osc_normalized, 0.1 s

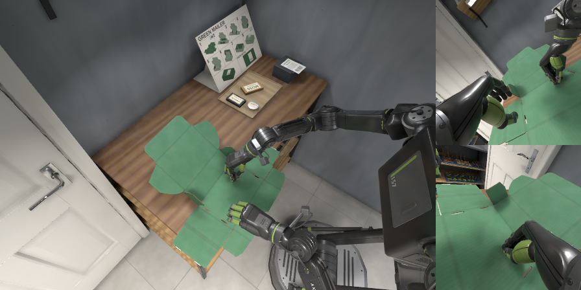R 556 -62 878, -7 29 -96, 95 31 2, 0, tips 14 44 123, 21 51 126, 4 49 123, -12 46 118, -27 53 109. L 494 112 974, 50 -17 -85, -81 26 -53, 37, tips 15 -21 124, 21 -73 125, 4 -73 125, -13 -73 122, -28 -75 109. Base. Camera 487 401 1770, 17 -55 -82, -96 -29 0

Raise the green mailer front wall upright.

[0.000, 0.000, 0.000, 0.000, 0.000, 0.000, 0.99, 0.004, 0.024, -0.024, -0.004, -0.018, -0.012, 0.000, -0.009, -0.006, 0.000, 0.000, 0.000, 0.000, 0.000, 0.000, -0.128, -0.039, -0.045, -0.036, -0.109, -0.027, 0.56, 0.000, -0.016, -0.003, -0.003, 0.009, 0.000, 0.000, 0.009, 0.000, 0.000, 0.000, 0.000, 0.000, 0.000, 0.000, 0.000, 0.000, 0.000]
